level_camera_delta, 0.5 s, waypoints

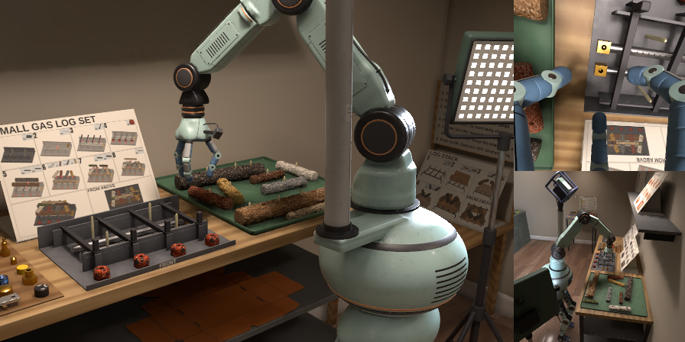R -151 490 1529, 3 99 -11, -95 -1 -32, 64, tips 0 -40 146, 35 20 146, -35 20 146. Base. Camera 636, 1 30 95, 100 -3 0

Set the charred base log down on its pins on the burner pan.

R502500513501506499501t500500500i500500500m499501500 B500500500
